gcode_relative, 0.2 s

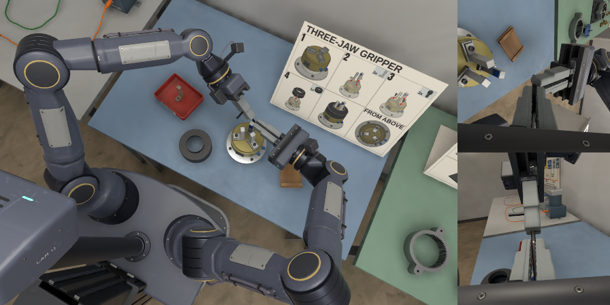R 415 -179 1119, 23 97 -8, 97 -23 1, 5. L 424 -143 1138, -17 -74 -65, -16 -63 76, 4. Base. Camera 120 -241 1915, 23 12 -96, 46 -89 0

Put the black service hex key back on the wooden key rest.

T1 G91 G1 X0.0 Y0.0 Z0.0 A0.0 B0.0 C0.0 S0.0
T2 G91 G1 X-0.3 Y-0.6 Z-0.5 A0.0 B0.0 C0.0 S28.4
